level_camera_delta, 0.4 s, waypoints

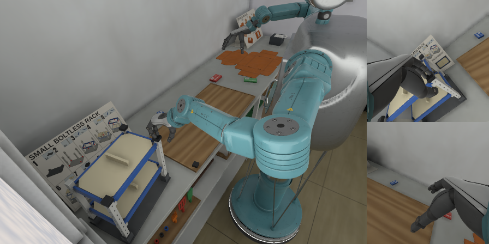R 253 481 1171, -26 92 -31, -80 -2 60, 96, tips 15 -12 123, 21 106 124, 4 106 125. L -110 541 551, -12 99 6, 88 13 -46, 40, tips 15 -20 124, 21 -75 126, 4 -75 125. Base. Camera 835, -4 65 76, 100 6 0

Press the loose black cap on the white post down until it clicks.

R497500500500500500500t500500500 L503511497498500494501t500501500i500500500m502497502 B500499500
